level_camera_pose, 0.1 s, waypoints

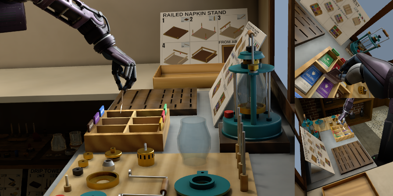R -86 299 1353, -10 99 -8, 99 9 -10, 0, tips 13 33 104, 21 44 105, 6 45 105, -8 35 48, -18 35 44. Base. Camera 1263, -1 24 97, 100 6 0
R478575588490599492599509490000t500500500i500500500m500500500r500500500l500500500 B500500500

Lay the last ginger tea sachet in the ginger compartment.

R465576568495599490599504490000t501507497i499495498m500497498l501499501
